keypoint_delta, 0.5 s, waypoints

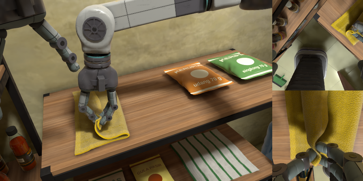R -125 331 428, -14 99 -5, 93 15 32, 0, tips 0 -10 146, 12 5 148, -12 5 147. L -166 142 280, 0 100 0, 52 0 85, 126, tips 0 75 145, 12 -74 147, -12 -74 147. Camera 1244, -5 51 86, 100 9 0

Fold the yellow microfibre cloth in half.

R554445535496499499504501502t500526486i500480489m500480489 L500500500501500500501500500
